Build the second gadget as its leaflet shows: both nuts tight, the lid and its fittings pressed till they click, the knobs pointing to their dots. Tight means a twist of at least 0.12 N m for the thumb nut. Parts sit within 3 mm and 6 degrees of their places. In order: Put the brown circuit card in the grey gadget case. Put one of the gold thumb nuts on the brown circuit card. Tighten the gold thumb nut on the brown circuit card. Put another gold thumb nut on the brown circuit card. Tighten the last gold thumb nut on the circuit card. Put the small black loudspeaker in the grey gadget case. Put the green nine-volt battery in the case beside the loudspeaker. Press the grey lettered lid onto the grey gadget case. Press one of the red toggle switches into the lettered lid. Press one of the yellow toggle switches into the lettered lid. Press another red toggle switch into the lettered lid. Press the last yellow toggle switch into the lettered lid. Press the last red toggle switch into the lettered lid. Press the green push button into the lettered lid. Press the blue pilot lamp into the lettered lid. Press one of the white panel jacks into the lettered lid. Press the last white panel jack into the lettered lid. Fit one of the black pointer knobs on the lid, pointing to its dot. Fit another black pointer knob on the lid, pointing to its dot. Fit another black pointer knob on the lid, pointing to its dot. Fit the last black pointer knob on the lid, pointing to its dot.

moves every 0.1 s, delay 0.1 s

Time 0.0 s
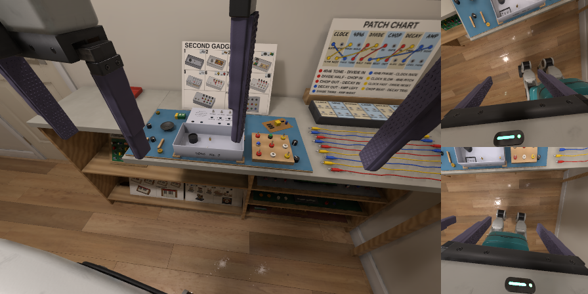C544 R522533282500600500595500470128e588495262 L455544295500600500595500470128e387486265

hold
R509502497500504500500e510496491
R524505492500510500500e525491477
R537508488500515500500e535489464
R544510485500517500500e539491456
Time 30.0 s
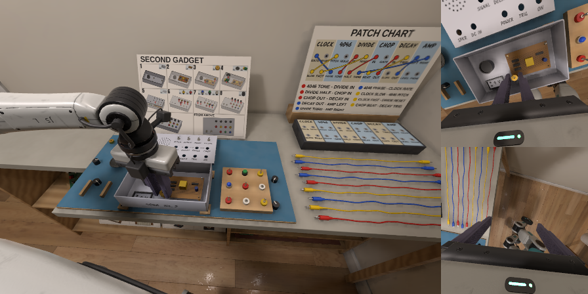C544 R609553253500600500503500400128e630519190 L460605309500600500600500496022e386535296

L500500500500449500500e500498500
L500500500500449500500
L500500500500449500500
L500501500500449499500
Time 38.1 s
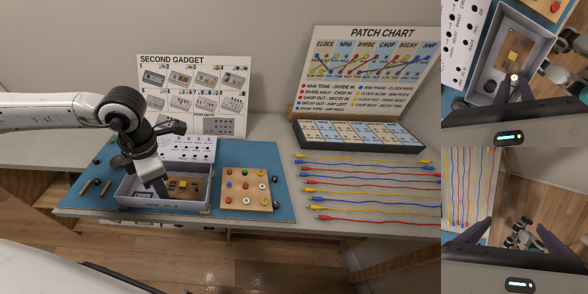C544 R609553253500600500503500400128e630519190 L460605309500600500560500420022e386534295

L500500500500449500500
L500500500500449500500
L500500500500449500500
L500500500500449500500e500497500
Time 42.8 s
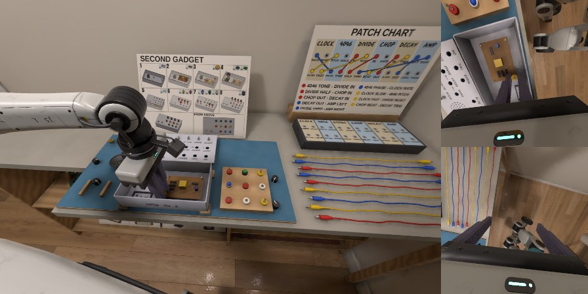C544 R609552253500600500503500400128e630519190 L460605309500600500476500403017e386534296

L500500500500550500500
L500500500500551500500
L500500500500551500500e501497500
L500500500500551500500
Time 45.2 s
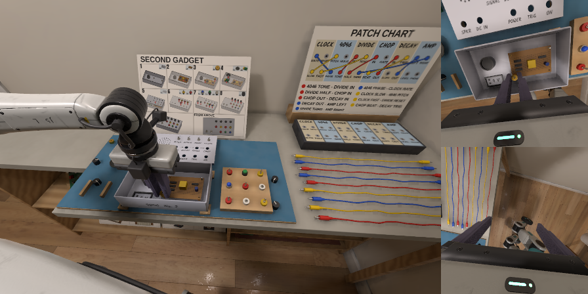C544 R609553253500600500503500400128e630519190 L460605309500600500595500470017e386534296

L500499500500551500500
L500500500500551500500
L500500500500551500500e500498500
L500499500500540500500
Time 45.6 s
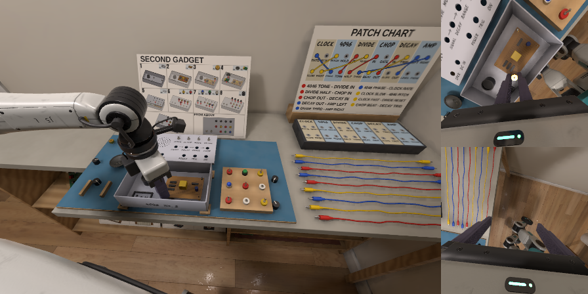C544 R609553253500600500503500400128e630519190 L460605309500600500547500412017e386534296

L500499500500519500500
hold
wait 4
L500498500
hold
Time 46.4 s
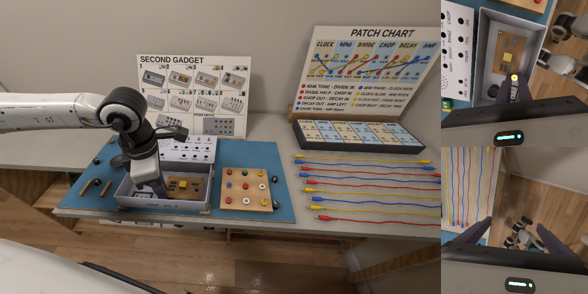C544 R609553253500600500503500400128e630519190 L460606309500600500531500405017e386534296

hold
hold
L500499500501500500515
L500499500501500500504
hold
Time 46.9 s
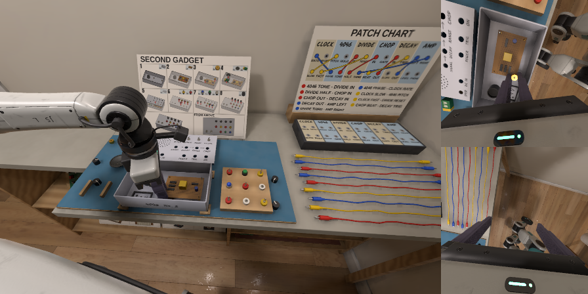C544 R609553253500600500503500400128e630519190 L460605309500600500531500405017e386534295

hold
hold
hold
L500501500500489500500
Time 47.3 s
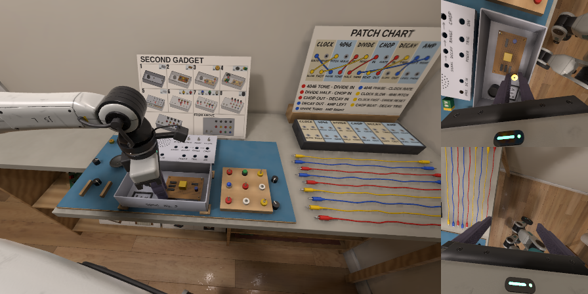C544 R609553253500600500503500400128e630519190 L460605309500600500531500405021e386534296

L500501500500468500500
L500500500500453500500
L500500499500449500500e500498500
L500500499500449500500
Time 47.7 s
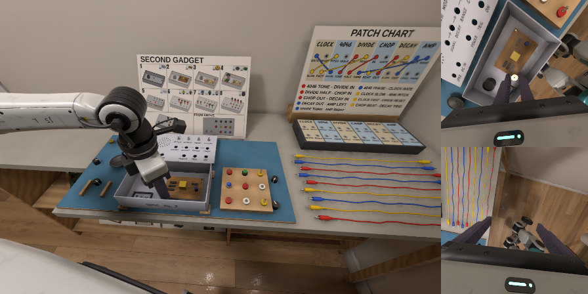C544 R609553253500600500503500400128e630519190 L460605309500600500567500426021e386534296

L500500500500449500500
L500500501500449500500
L500500500499449500500
L500500500500449499500e498498498
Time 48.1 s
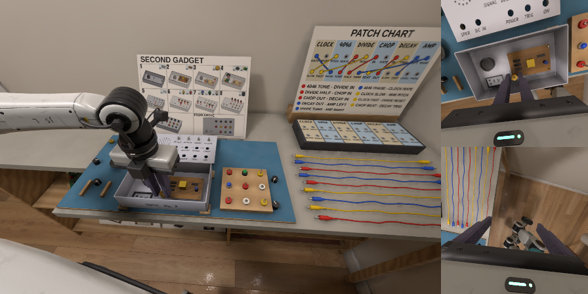C544 R609553253500600500503500400128e630519190 L460605309499600501600501495021e386534296

L500500500500449500500
L500500500500448500500
L500500500500448500500
L500500499500449500500
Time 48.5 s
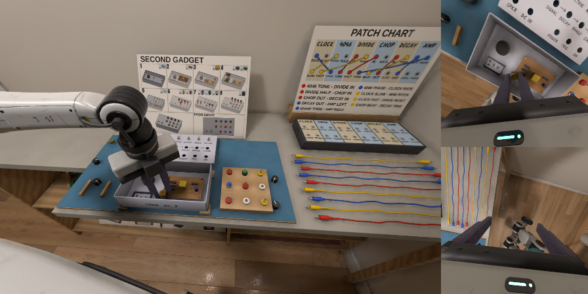C544 R609553253500600500503500400128e630519190 L460605309500600500574500567021e386534296

L500500500500449500500e500498500
L500500500500449500500
L500500500500449500500
L500500500500449500500
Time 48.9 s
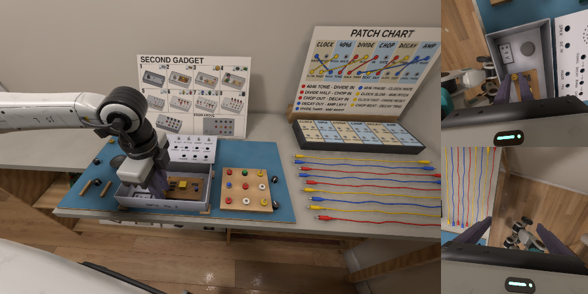C544 R609553253500600500503500400128e630519190 L460605309500600500505500600021e386534296

L500500500501449500500e498499499
L500500500501449500500
L500500500500449500500
L500500500500449500500e500499500
